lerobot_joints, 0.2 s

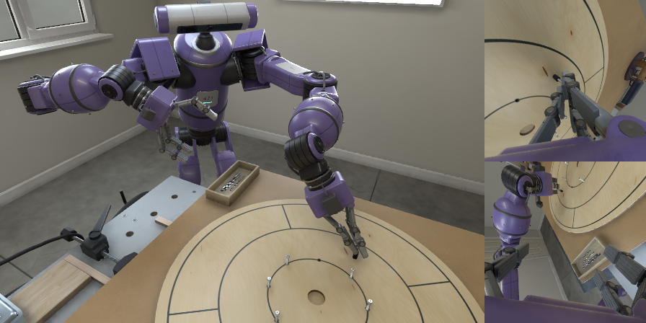R joints 64 87 -18 124 -67 51 71, 533 -92 246, 29 76 -58, -20 -54 -82, 128. L joints 111 43 -77 57 -125 80 -157, 854 195 94, 45 39 -80, 20 83 52, 3. Torso joints 410. Camera 1270 -190 625, -82 23 -52, 27 96 0
{"right_j1.pos": 64.1, "right_j2.pos": 86.8, "right_j3.pos": -17.6, "right_j4.pos": 123.9, "right_j5.pos": -67.1, "right_j6.pos": 51.2, "right_j7.pos": 71.2, "right_grip.pos": 100, "left_j1.pos": 111.2, "left_j2.pos": 43.5, "left_j3.pos": -77.4, "left_j4.pos": 57.1, "left_j5.pos": -124.9, "left_j6.pos": 80.0, "left_j7.pos": -156.8, "left_grip.pos": 3, "t1.pos": 409.7}

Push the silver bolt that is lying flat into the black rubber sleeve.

{"right_j1.pos": 64.1, "right_j2.pos": 86.8, "right_j3.pos": -17.6, "right_j4.pos": 124.0, "right_j5.pos": -67.1, "right_j6.pos": 51.2, "right_j7.pos": 71.2, "right_grip.pos": 100, "left_j1.pos": 111.3, "left_j2.pos": 43.4, "left_j3.pos": -77.4, "left_j4.pos": 56.9, "left_j5.pos": -124.9, "left_j6.pos": 80.1, "left_j7.pos": -157.0, "left_grip.pos": 13, "t1.pos": 409.7}
